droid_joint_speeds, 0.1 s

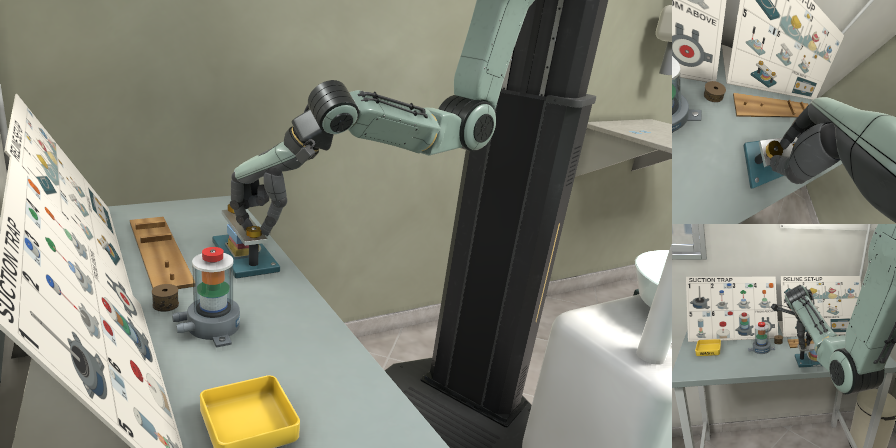R joints 12 6 99 -30 -82 51, 553 -198 910, -1 -2 -100, 41 -91 1, 5, tips 24 39 147, 21 73 149, 8 53 76, -14 52 67. Torso joints 771. Base. Camera 1211 528 1325, -71 -59 -38, -65 75 7

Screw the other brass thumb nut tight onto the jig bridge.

[-0.02, 0.05, -0.07, -0.01, 0.01, 0.03, 1.00, -0.012, -0.096, 0.039, -0.019, 0.074, 0.029, 0.000, 0.000, 0.000, 0.000, 0.000, 0.000, 0.000, 0.000, 0.000, 0.00]
